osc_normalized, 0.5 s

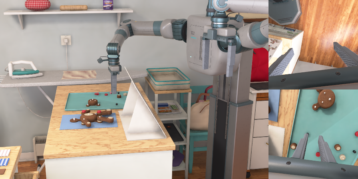R 436 -414 88, 1 0 -100, -28 -96 0, 33. L 406 455 398, 0 0 -100, 0 100 0, 128. Base. Camera 1360 1517 736, -46 -84 -29, -87 48 -1

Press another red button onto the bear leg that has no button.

[-0.536, -0.026, -0.156, 0.011, -0.003, 0.000, 0.49, 0.000, 0.000, 0.000, 0.000, 0.000, 0.000, -1.00, 0.000, 0.000, 0.000]
